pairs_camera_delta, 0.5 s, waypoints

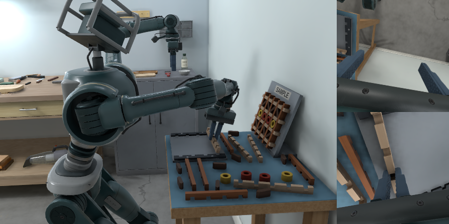R 180 101 1188, -23 94 27, -97 -21 -10, 11. L 23 -219 1429, 3 96 29, -4 -29 96, 110. Base. Camera 491, -3 -96 -29

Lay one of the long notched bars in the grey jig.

R: position x=+1 y=+4 z=+4 grip=-11 | L: position x=+0 y=+0 z=+0 | base forward=+0 left=+0 turn_left=+0.0
